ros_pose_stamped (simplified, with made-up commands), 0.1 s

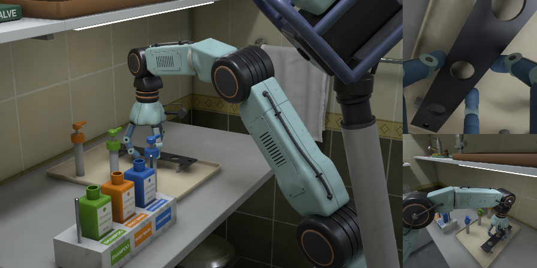R 417 -378 884, 1 -1 -100, 44 90 0, 50, tips 0 -37 146, 25 18 145, -25 17 145. Base. Camera 207 1044 1428, 5 -95 -32, -100 -5 0
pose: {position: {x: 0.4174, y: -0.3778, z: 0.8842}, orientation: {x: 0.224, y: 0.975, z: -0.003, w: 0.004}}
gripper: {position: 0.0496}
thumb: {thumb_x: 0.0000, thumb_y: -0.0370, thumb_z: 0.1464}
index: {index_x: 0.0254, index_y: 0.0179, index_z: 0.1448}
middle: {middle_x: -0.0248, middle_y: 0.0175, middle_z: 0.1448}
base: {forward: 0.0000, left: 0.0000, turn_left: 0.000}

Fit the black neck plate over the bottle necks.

pose: {position: {x: 0.4007, y: -0.3578, z: 0.9162}, orientation: {x: 0.250, y: 0.968, z: -0.004, w: 0.017}}
gripper: {position: 0.0350}
thumb: {thumb_x: 0.0000, thumb_y: -0.0202, thumb_z: 0.1416}
index: {index_x: 0.0186, index_y: 0.0070, index_z: 0.1419}
middle: {middle_x: -0.0190, middle_y: 0.0065, middle_z: 0.1417}
base: {forward: 0.0000, left: -0.0001, turn_left: 0.000}
